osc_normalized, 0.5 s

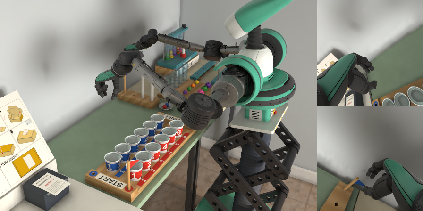R 743 -88 212, 18 1 -98, 98 -1 18, 28, tips 15 25 124, 24 68 125, 6 68 125, -10 41 66, -22 39 60. L 491 435 312, 5 0 -100, -100 -1 -5, 28, tips 15 -25 124, 24 -68 125, 6 -69 125, -10 -40 66, -21 -39 59. Base. Camera -322 1481 998, 42 -76 -49, -87 -50 2

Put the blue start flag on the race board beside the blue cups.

[0.104, 0.140, -0.043, -0.010, -0.005, 0.004, 0.42, 0.000, 0.000, 0.000, 0.000, 0.000, 0.000, 0.000, 0.000, 0.000, 0.000, 0.000, 0.000, 0.000, 0.000, 0.000, -0.002, -0.001, -0.002, 0.000, 0.000, 0.000, 0.41, 0.000, 0.000, 0.000, 0.000, 0.000, 0.000, 0.000, 0.000, 0.000, 0.000, 0.000, 0.000, 0.000, 0.000, 0.000, 0.000, 0.000, 0.000]
